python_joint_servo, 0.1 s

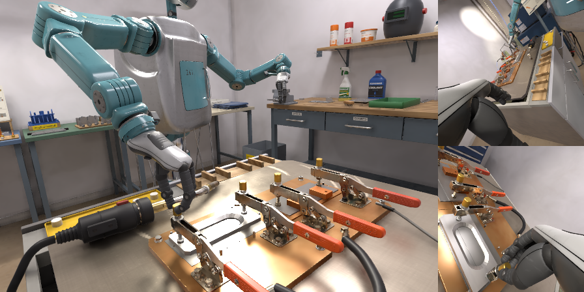R joints 63 88 -92 77 -74 20 168, 407 -622 902, 0 0 -100, 99 -15 0, 8, tips 15 34 124, 24 56 125, 6 57 125. L joints 25 53 -11 102 97 -82 -55, 424 284 1004, 4 -17 -98, -24 96 -18, 96, tips 15 12 123, 21 -106 124, 4 -106 125. Torso joints 370. Base. Camera 670 -1003 1119, -40 88 -24, 92 40 -6
right.servo_j([1.092, 1.541, -1.613, 1.350, -1.289, 0.341, 2.937])
right.gripper.move(0.008)
right.move_thumb(0.015, 0.034, 0.124)
right.move_index(0.024, 0.056, 0.125)
right.move_middle(0.006, 0.057, 0.125)
left.servo_j([0.440, 0.918, -0.191, 1.779, 1.688, -1.430, -0.965])
left.gripper.move(0.096)
left.move_thumb(0.015, 0.012, 0.123)
left.move_index(0.021, -0.106, 0.124)
left.move_middle(0.004, -0.106, 0.125)
torso.move(0.370)
base.move(0.000, 0.000, 0.000)

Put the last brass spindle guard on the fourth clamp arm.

right.gripper.move(0.000)
right.move_thumb(0.015, 0.040, 0.123)
right.move_index(0.023, 0.053, 0.124)
right.move_middle(0.006, 0.054, 0.123)
